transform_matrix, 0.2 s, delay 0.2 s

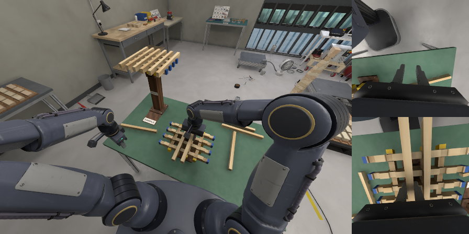R 402 -4 193, 0 0 -100, 21 98 0, 17. L 282 357 206, 0 0 -100, 40 91 0, 30. Base. Camera 48 17 771, 64 13 -76, 20 -98 0
right matrix: -0.978 0.210 -0.003 0.402 0.210 0.978 -0.004 -0.004 0.002 -0.004 -1.000 0.193; gripper: 0.017
left matrix: -0.914 0.405 0.004 0.282 0.405 0.914 0.004 0.357 -0.002 0.005 -1.000 0.206; gripper: 0.030
base: 0.000 0.000 0.000

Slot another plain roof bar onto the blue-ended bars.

right matrix: -0.978 0.209 -0.001 0.402 0.209 0.978 -0.002 -0.006 0.000 -0.002 -1.000 0.188; gripper: 0.000
left matrix: -0.915 0.405 0.004 0.282 0.405 0.915 0.004 0.357 -0.002 0.005 -1.000 0.206
